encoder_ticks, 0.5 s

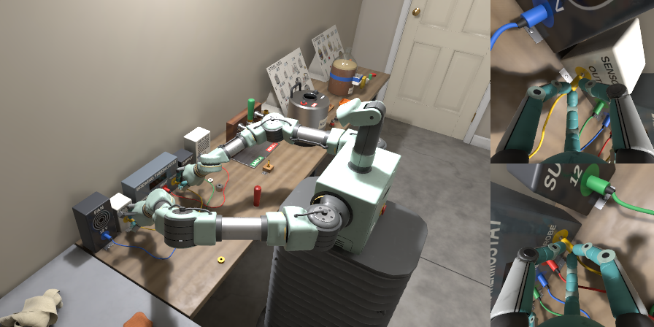R joints 88 2 -112 67 -147 68 68, 706 19 60, 66 -1 -75, -75 2 -66, 10, tips 0 -20 147, 9 4 146, -8 4 145. L joints 94 40 -120 82 -136 41 55, 708 288 60, 66 -4 -75, 75 -4 66, 11, tips 0 20 146, 8 -6 144, -9 -5 145. Torso joints 284. Base. Camera -147 964 1105, 40 -70 -59, -85 -53 5
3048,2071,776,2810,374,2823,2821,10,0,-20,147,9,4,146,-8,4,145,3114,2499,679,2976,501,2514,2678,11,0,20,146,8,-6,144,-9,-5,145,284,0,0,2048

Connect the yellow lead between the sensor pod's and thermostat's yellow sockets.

3033,2048,792,2714,411,2784,2762,0,0,-20,147,-3,-1,140,4,-2,139,3103,2464,684,2892,578,2481,2615,0,0,20,146,-2,-1,138,1,0,139,284,0,0,2048
